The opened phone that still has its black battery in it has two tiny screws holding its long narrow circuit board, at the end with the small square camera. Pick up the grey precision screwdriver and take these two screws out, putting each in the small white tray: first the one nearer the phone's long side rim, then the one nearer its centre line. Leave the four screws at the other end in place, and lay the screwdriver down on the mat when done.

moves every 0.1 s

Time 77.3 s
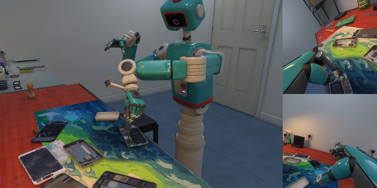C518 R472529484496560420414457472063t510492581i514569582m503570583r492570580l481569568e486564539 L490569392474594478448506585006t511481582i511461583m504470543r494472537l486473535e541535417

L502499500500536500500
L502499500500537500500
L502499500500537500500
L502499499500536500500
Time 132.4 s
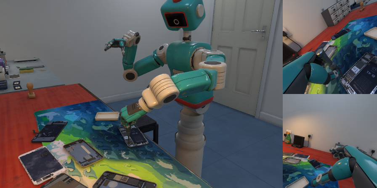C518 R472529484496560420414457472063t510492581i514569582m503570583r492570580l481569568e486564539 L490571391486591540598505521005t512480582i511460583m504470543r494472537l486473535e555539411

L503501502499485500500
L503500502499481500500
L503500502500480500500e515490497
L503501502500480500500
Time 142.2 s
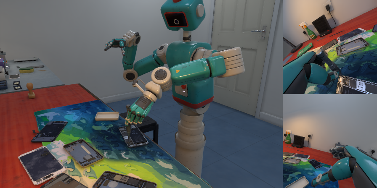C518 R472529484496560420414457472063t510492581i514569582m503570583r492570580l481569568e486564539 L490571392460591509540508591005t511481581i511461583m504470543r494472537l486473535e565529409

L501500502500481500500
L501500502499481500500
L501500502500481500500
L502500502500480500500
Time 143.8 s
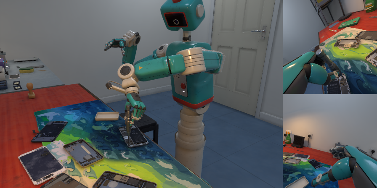C518 R472529484496560420414457472063t510492581i514569582m503570583r492570580l481569568e486564539 L491571393475591467434509575005t511481581i511461583m504470543r494472537l486473535e539530420

L501500501500481500500
L501499501500481501500
L502500501500482501500
L502500501500489500500
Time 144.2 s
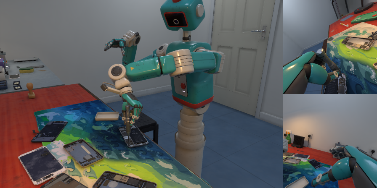C518 R472529484496560420414457472063t510492581i514569582m503570583r492570580l481569568e486564539 L491571393484591462416508554005t511481581i511461583m504470543r494472537l486473535e532533426

L502500501500496500500
hold
hold
hold
L503499501t501492498
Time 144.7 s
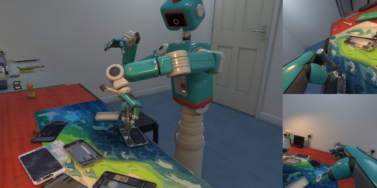C518 R472529484496560420414457472063t510492581i514569582m503570583r492570580l481569568e486564539 L490571393486591461414508551005t511481582i511461583m504470543r494472537l486473535e530533427

hold
L503499500
L502498500
hold
L503498501
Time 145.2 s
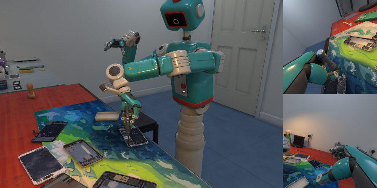C518 R472529484496560420414457472063t510492581i514569582m503570583r492570580l481569568e486564539 L490571393486591461414508551006t511481582i511461583m504470543r494472537l486473535e530533428

hold
L503498501
hold
L503498501500502500500
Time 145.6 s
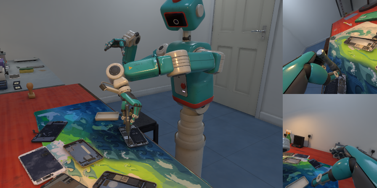C518 R472529484496560420414457472063t510492581i514569582m503570583r492570580l481569568e486564539 L490570393486591461414508551006t511481582i511461583m504470543r494472537l486473535e531533427

L503497500500515500500
L504497499500528500500
L505499500501535500500e530487477
L504500500501537500500e529488481
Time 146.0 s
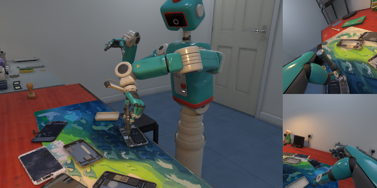C518 R472529484496560420414457472063t510492581i514569582m503570583r492570580l481569568e486564539 L491569392474591468436508576006t511481582i511461583m504470543r494472537l486473535e540529419

L503499499500537500500
L502499499500536500500
L502499499501536500500
L501499499501537500500
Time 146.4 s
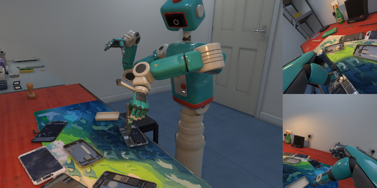C518 R472529484496560420414457472063t510492581i514569582m503570583r492570580l481569568e485564539 L491569392462591487484508598006t511481582i511461583m504470543r494472537l486473535e554527413

L501499498500537500500
L501500498500536500500e522504494
L501500499501536499500
L500500499501537499500
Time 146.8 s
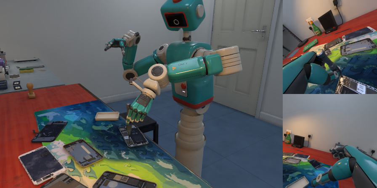C518 R472529484496560420414457472063t510492581i514569582m503570583r492570580l481569568e485564539 L491570392461592509536507593006t511481582i511461583m504470543r494472537l486473535e565528410

L500500499500536500500
L499500499500535500500
L499499500500535500500
L498499500500535500500
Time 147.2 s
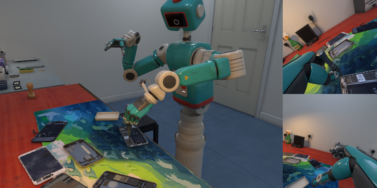C518 R472529484496560420414457472063t510492581i514569582m503570583r492570580l481569568e485564539 L490570391471592527577506563006t511481582i511461583m504470543r494472537l486473535e566532409

L498499501500536500500
L499500502500536500500
L500500503500526501500
L501500503500512501500
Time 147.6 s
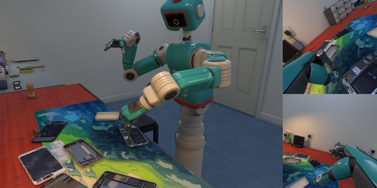C518 R472529484496560420414457472063t510492581i514569582m503570583r492570580l481569568e485564539 L490570391486591538597506522006t511481582i511461583m504470543r494472537l486473535e557538410

L501499503
hold
hold
hold
L502499502
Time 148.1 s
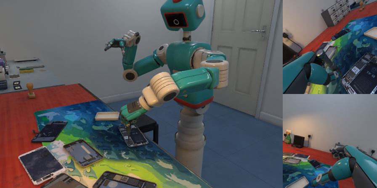C518 R472529484496560420414457472063t510492581i514569582m503570583r492570580l481569568e485564539 L490570392486591538598506520006t511481582i511461583m504470543r494472537l486473535e556538410

L502499503
hold
L501500502
L501501502
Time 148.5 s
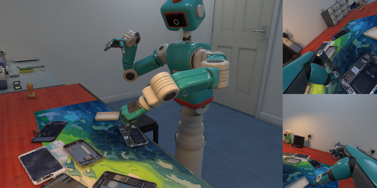C518 R472529484496560420414457472063t510492581i514569582m503570583r492570580l481569568e485564539 L490570392486591538598506520006t511481582i511461583m504470543r494472537l486473535e556538410

L502502502
L502501502
hold
hold
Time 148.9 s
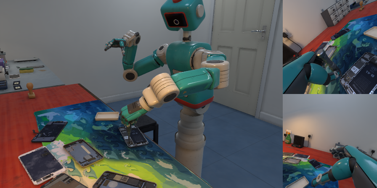C518 R472529484496560420414457472063t510492581i514569582m503570583r492570580l481569568e485564539 L490571392486591538598506520006t511481582i511461583m504470543r494472537l486473535e557538410

hold
hold
L502500502500492500500
L502500502500484500500
L502500502500481500500e513491497
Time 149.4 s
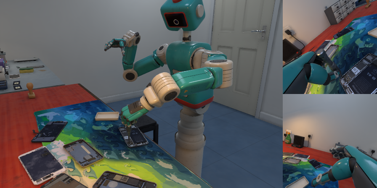C518 R472529484496560420414457472063t510492581i514569582m503570583r492570580l481569568e485564539 L490571392483591537595506531006t511481582i511461583m504470543r494472537l486473535e560537409

L502500502500481500500
L502500501500481501500
L502500501500481501500
L502500502500481500500
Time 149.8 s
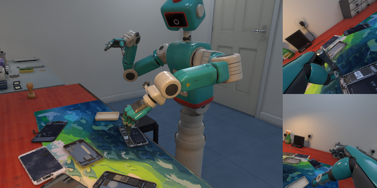C518 R472529484496560420414457472063t510492581i514569582m503570583r492570580l481569568e486564539 L490571392473591530583506555006t511481582i511461583m504470543r494472537l486473535e565533409

L502500502501480500500
L502499502501480500500
L501499502500480500500
L501500502500480500500
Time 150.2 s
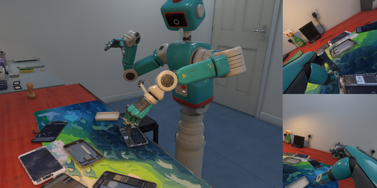C518 R472529484496560420414457472063t510492581i514569582m503570583r492570580l481569568e486564539 L490571392466591522564506576006t511481582i511461583m504470543r494472537l486473535e566529409

L502500502500480500500
L502500501500480500500
L501499501500481501500
L501500502501481501500
